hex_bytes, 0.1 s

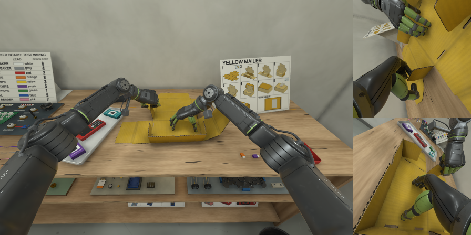R 36 459 483, -2 100 2, -99 -2 15, 94, tips 14 -9 124, 21 99 126, 4 100 124, -13 100 122, -28 99 105. L -131 422 616, -3 82 57, -100 1 -6, 12, tips 16 -21 106, 19 -52 107, 6 -43 73, -10 -40 66, -21 -39 59. Base. Head 0 39. Camera 474, 0 63 78, 100 0 0

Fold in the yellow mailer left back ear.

8008008008008008000FA800800800800800800800800800800800800800800800800800800800800800E888057ED803800800800800800800800800800800800800800800800800800
